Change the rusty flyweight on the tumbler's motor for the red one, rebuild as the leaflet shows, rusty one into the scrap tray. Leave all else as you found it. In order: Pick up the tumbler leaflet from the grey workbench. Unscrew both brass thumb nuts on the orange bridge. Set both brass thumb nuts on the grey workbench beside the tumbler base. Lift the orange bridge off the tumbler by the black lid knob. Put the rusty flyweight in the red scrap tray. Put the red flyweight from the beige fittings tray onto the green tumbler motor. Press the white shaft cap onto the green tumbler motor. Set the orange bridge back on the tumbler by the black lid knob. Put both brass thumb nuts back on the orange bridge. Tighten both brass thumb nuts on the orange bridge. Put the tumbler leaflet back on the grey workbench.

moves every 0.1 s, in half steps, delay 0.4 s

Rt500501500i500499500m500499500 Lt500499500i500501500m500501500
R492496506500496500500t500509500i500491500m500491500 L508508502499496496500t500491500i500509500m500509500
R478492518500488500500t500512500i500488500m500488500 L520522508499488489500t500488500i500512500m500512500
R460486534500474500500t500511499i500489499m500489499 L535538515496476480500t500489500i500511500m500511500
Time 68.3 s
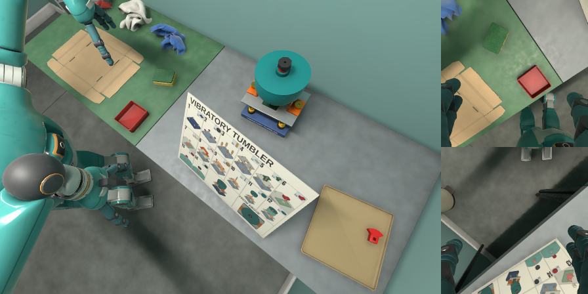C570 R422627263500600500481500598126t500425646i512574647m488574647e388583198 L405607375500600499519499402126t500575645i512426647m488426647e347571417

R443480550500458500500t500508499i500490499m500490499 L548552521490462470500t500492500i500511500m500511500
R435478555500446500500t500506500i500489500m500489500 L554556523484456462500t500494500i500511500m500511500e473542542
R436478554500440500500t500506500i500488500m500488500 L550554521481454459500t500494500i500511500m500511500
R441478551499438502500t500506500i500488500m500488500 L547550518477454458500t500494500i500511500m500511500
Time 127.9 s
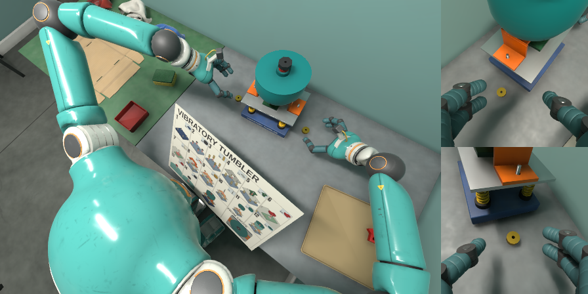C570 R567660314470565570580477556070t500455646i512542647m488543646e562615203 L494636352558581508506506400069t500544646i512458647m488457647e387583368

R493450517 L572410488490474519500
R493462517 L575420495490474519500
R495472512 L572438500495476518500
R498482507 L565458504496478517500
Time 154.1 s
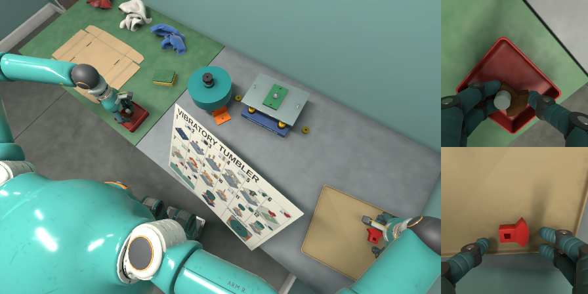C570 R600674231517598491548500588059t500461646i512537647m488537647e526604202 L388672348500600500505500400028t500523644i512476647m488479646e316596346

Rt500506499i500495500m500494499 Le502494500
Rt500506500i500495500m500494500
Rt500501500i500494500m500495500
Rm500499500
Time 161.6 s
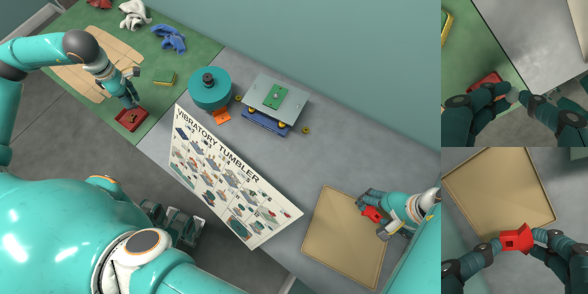C570 R583640249504600498435504576032t500477644i512527646m488525646e521573204 L414639341500600499530499405008t500513645i512488646m488488646e340596350

R480492549508430506500 L566496532501484498500
R482492550508430506500 L564500533502486500500
R484492552508432506500 L556502531502490500500
R487494555509430504500 L546504527502494500500
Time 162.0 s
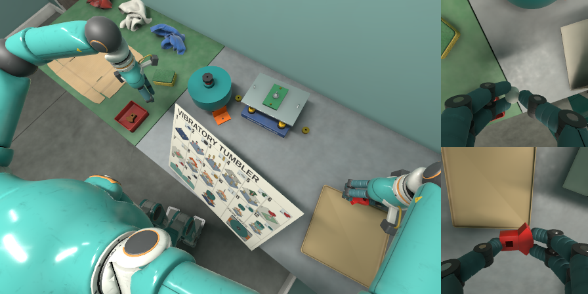C570 R576638259499600501406499534032t500477644i512527646m488525646e523575206 L429636345499600499544500410008t500513645i512488646m488488646e355590348

R490492556511430503500 L535504522501496498500
R493488560513432503500 L522502515500496498500
R496486565513432503500 L513500509
R501484570513432501500e512534571 L505500505502500500500
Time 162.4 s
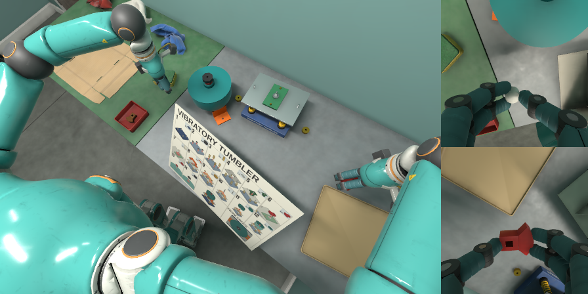C570 R573636270493600505402494482032t500477644i512527646m488525646e526580211 L442636352499600500552500415008t500513645i512488646m488488646e368589344

R505484567512440499500
R508482556510454499500
R507488535506472500500
hold
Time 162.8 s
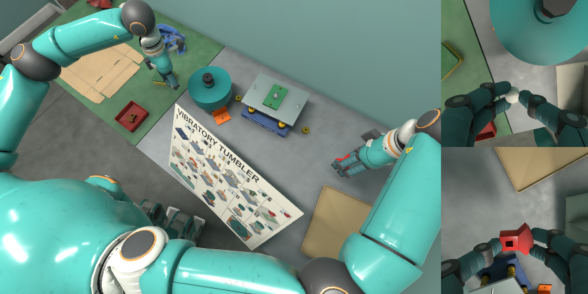C570 R571634284487599509424496436032t500477644i512527646m488525646e530588221 L447636355500600500554500416008t500513645i512488646m488488646e374590342

Rt500539478m500461480
hold
hold
hold
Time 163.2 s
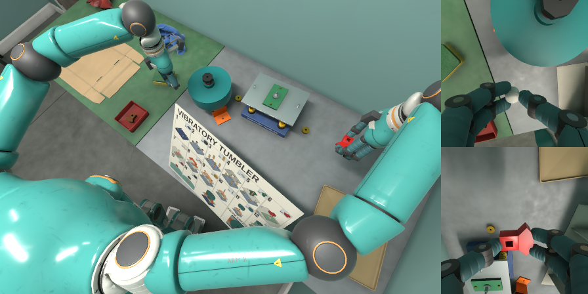C570 R573631294484598511446500416032t500477644i512527646m488525646e531593236 L447636355500600501554500416008t500513645i512488646m488488646e374590342

Re498488499
R498498500e497480497
Re497480497
Re498484499
Re495480497
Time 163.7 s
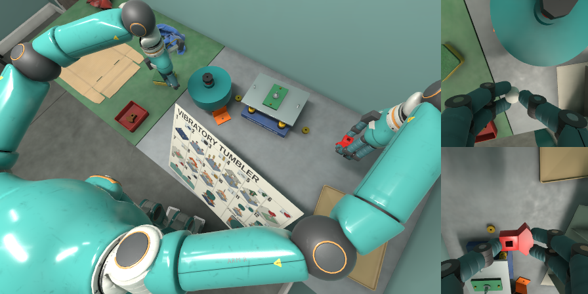C570 R573631294484598511446500416032t500477644i512527646m488525646e531593236 L447636355500600501554500416008t500513645i512488646m488488646e374590342

hold
Re496482499
hold
Re496482501
